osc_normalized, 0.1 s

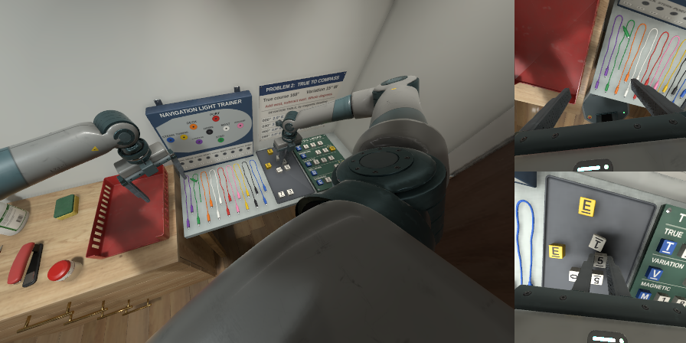R 447 -556 26, 0 0 -100, -34 -94 0, 25. L 559 -21 222, 0 0 -100, 0 -100 0, 128. Base. Camera 110 -52 750, 43 -39 -81, -67 -74 0

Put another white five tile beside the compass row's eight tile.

[0.001, 0.000, 0.036, 0.000, 0.000, 0.000, 1.00, 0.000, 0.000, 0.000, 0.000, 0.000, 0.000, -1.00, 0.000, 0.000, 0.000]
